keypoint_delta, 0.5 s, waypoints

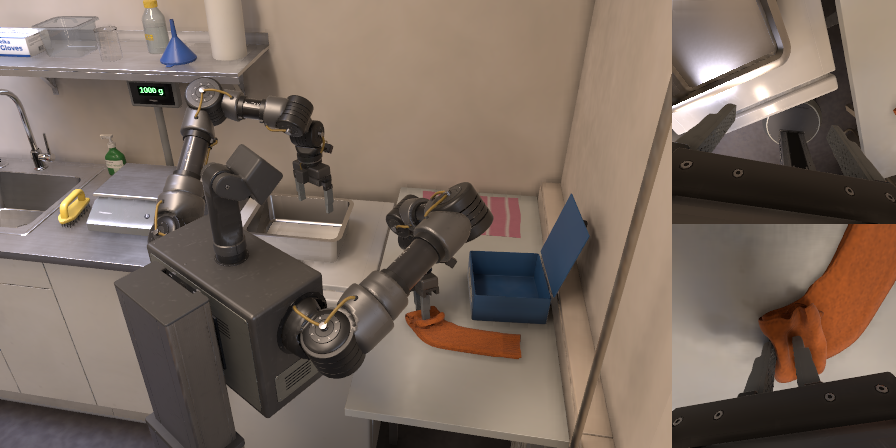R 187 1034 1174, 8 98 -21, 36 -22 -91, 22. L -92 842 1437, 5 100 -5, 67 -7 -74, 110. Base. Camera 1055, -2 54 84, 100 4 0

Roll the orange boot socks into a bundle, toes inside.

R507502482500496499484509538 L500500500504499496497500502 B500500500
